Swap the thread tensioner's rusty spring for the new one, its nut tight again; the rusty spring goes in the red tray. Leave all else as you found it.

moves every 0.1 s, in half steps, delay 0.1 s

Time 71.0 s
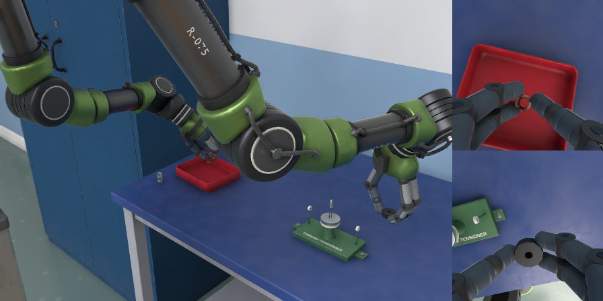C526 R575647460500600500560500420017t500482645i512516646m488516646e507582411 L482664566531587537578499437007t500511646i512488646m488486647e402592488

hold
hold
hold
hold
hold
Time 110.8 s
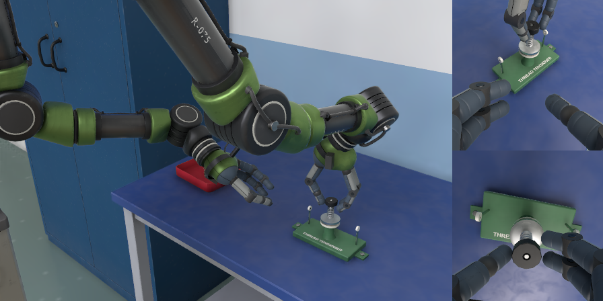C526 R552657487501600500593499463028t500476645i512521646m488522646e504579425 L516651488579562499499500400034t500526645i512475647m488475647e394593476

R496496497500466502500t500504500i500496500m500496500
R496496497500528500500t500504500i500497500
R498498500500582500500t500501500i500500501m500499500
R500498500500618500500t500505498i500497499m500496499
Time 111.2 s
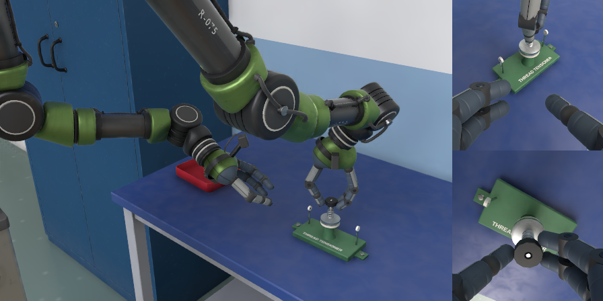C526 R552656488500600500598500478022t500479645i512518646m488518647e507575429 L516651488579562499499500400034t500526645i512475647m488475647e394593476

R500498500500636500500t500510496i500494497m500493497
R500498500502642500500t500510496i500493497m500492497
R500496500502644500500t500511497i500493498m500492498
R502496500502646500500m500493498
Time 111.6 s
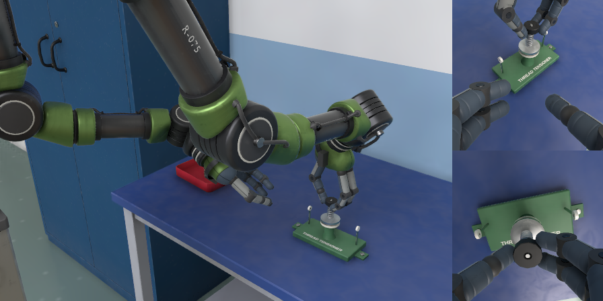C526 R552657488500600499556499417018t500481644i512516645m488515645e499583420 L516651488579562499499500400034t500526645i512475647m488475647e394593476

R502496500502642498500
R502496500502638498500t500511496
R502496500502620498500t500505498i500497499m500497499
R502496500503594496500t500500499i500500499m500499500
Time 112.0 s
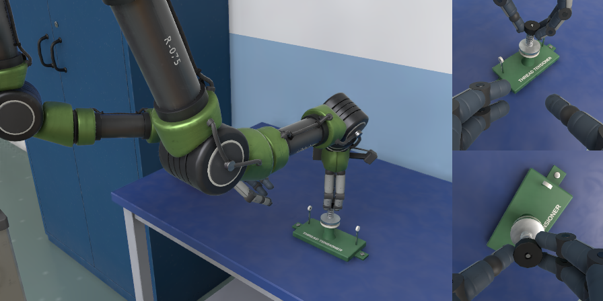C526 R552657488499600499479499402017t500481645i512516646m488515646e488588413 L515651488579562499499500400034t500526645i512475647m488475647e394593476

R502496500503544496500t500498500i500502500m500501500
R500498500502484498500t500497500i500502500m500502500
R498498498500428500500t500496500i500503500m500503499
R498500498500388500500t500497500i500503500
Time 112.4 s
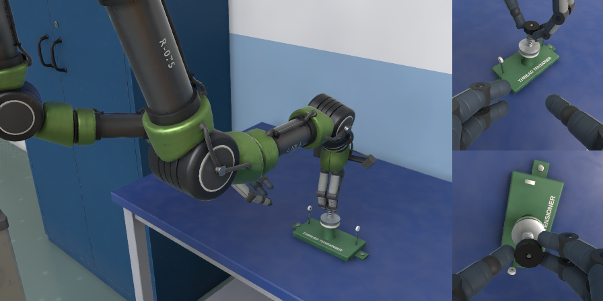C526 R552656488500600500460500408022t500479644i512518646m488518646e484590411 L516651488579562499499500400034t500526645i512475647m488475647e394593476

R498498500500366500500t500499500m500503500
R498498502502356500500i500502500m500504500
R496496501502354500500i500502500
R496496499502354500500t500499500
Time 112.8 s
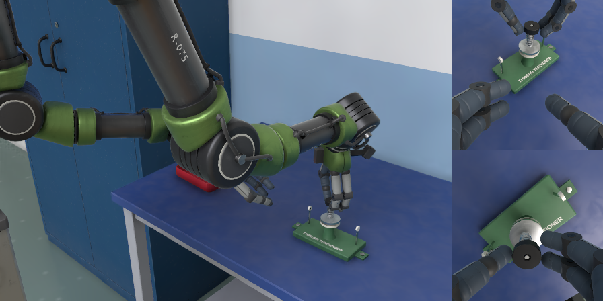C526 R553657487500600499532499405027t500477644i512521646m488521646e492587415 L516651488579562499499500400034t500526645i512475647m488475647e394593476

R496496499502354502500t500499501i500502501m500502501
R496496499502354502500
R496496499500370502500t500503501i500497501m500497501
R496496499500400502500t500504500i500495500
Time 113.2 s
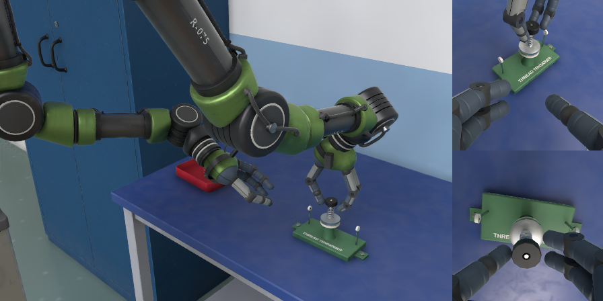C526 R552657487501600500592499460031t500476645i512523647m488524646e503579424 L516651488579562499499500400034t500526645i512475647m488475647e394593476

R496496497500454502500t500505500i500495500m500495500
R496496499500516502500t500502499i500499499m500499499
R498498498500572500500t500505498i500497499m500497499
R498498498500612500500t500509497i500494498m500494498
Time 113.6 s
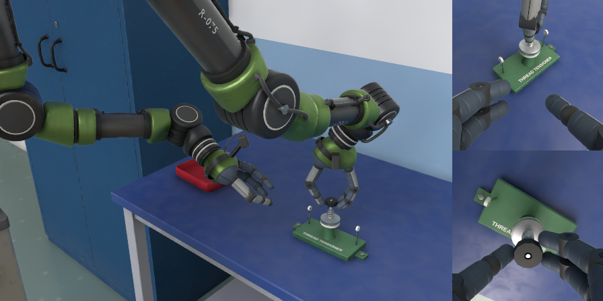C526 R552656488500600500598500481023t500479645i512519646m488519646e508575430 L516651488579562499499500400034t500526645i512475647m488475647e394593476

R500498500500634500500t500509497
R500498500502642500500t500507498m500496499
R500498500502646500500t500508497m500497499
R502496500502646500500t500509497i500495498m500496499
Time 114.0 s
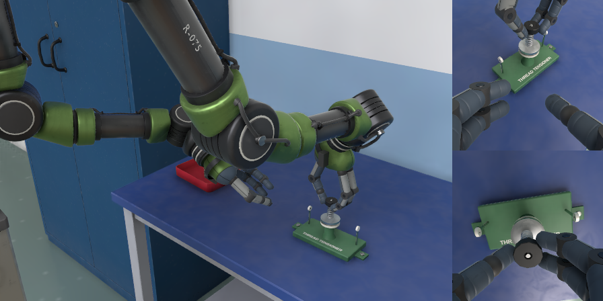C526 R552657488500600499560499420018t500481645i512517646m488516645e499583421 L515651488579562499499500400034t500526645i512475647m488475647e394593476

R502496500502644500500t500510496i500494498
R502496500502640498500t500512496i500492498m500494498
R502496500503626496500t500507498i500496499m500496499
R502496500503598496500t500501500i500499500m500499500
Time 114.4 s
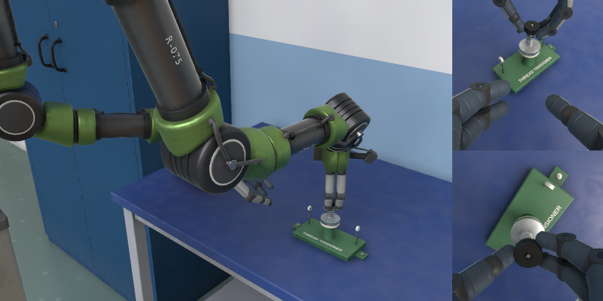C526 R552657488499600499483498401017t500482644i512516646m488516645e488588413 L516651488579562499499500400034t500526645i512475647m488475647e394593476

Rt500498500i500501500m500501500
R502496498502496498500t500497500i500503500m500503500
R500498498500440498500t500496500i500504500m500504500
R498500498500396500500
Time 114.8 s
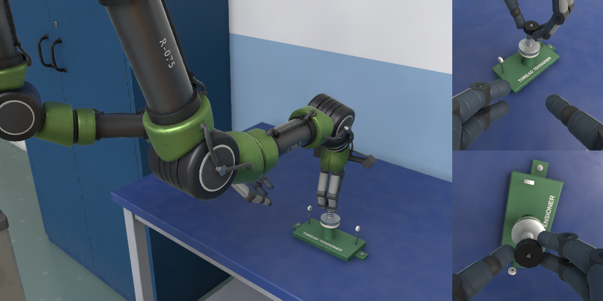C526 R553656488499600500458500409022t500479645i512518646m488518646e484590411 L515651488579562499499500400034t500526645i512475647m488475647e394593476

R498500500500370498500t500499500
R498498502502358500500t500499500i500502500m500502500
R496496501502354500500
R496496501502354500500
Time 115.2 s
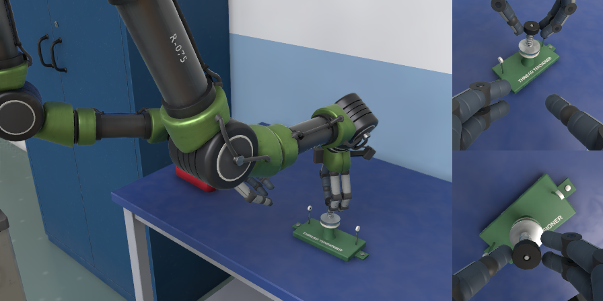C526 R552657487500600499528499404028t500477645i512521646m488521646e491587414 L516651488579562499499500400034t500526645i512475647m488475647e394593476

R496496499502354502500i500502500m500502500
R496496499502354502500t500499500
R496496499500366502500t500503501i500496501m500497501
R496496499500394502500
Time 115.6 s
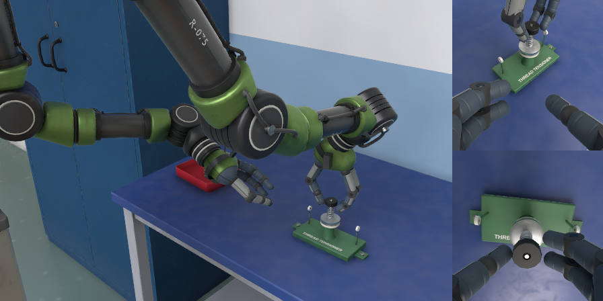C526 R552657487501600500590499456030t500476645i512523646m488523646e503580424 L516651488579562499499500400034t500526645i512475647m488475647e394593476

R496496497500428502500t500504500
R496496497500462502500i500498499
Rt500505498i500496498m500496498
Rt500509496i500493497m500493497
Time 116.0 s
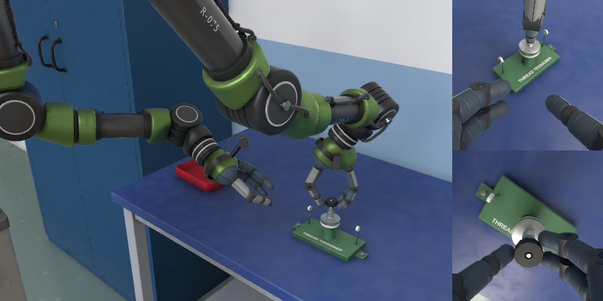C526 R552657487500600500600500495023t500479645i512519647m488519647e508574431 L516651488579562499499500400034t500526645i512475647m488475647e394593476

Rt500512496i500491497m500491497
Rm500493498
R498496498500502500500i500491497m500493498
R500496498500526498500t500511496
R500498500500558498500
R500498500500596500500
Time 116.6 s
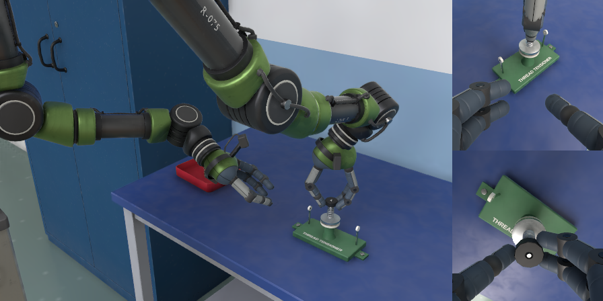C526 R552657487500600500600500493019t500481644i512517646m488517646e508574431 L516651488579562499499500400034t500526645i512475647m488475647e394593476

R500498500500622500500
R500498500502638500500
R502498500502644500500
R502496498502648500500
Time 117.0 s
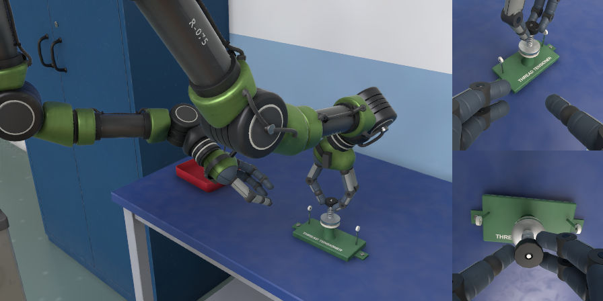C526 R552657488500600499578499438019t500481644i512517646m488517646e501581423 L515651488579562499499500400034t500526645i512475647m488475647e394593476

R502496498502648500500
R500496498502644498500
R502496498504640499500i500493498
R502496500504618499500t500505498i500497499m500497499
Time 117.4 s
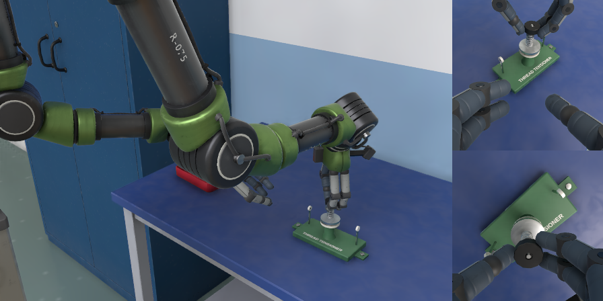C526 R552657488499600498507498400019t500481645i512516646m488517646e490588414 L516651488579562499499500400034t500526645i512475647m488475647e394593476

R502496500504592499500t500499500i500501500m500501500
R500496500502538498500t500498500i500502500m500502500
R500498498500478498500t500497500i500503500m500502500
R498498498500424498500t500497500i500503500m500503500
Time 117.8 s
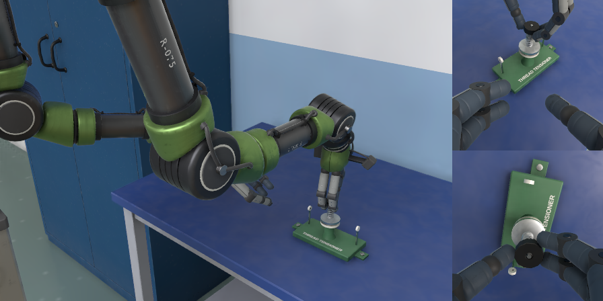C526 R553657488499600500453500412022t500479645i512518646m488519646e484590411 L516651488579562499499500400034t500526645i512475647m488475647e394593476

R498500500500386498500m500502500
R498498502502366498500
R498498502502358500500i500502500m500501500
R498496502502354500500i500503500m500502500
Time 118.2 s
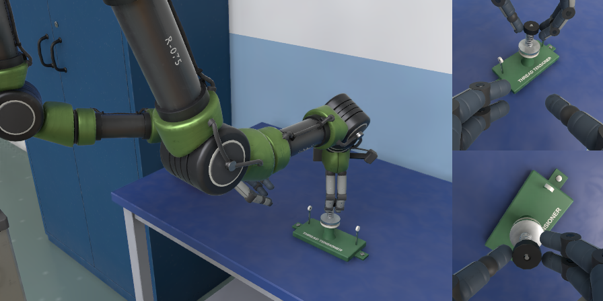C526 R552657487500600499504499400027t500476645i512521646m488521646e489588413 L516651488579562499499500400034t500526645i512475647m488475647e394593476

R496496499502354500500t500499500
R496496499502354500500m500502500
R496496499500356502500t500499501m500500501
R496496499500374502500t500503501i500496501m500496501
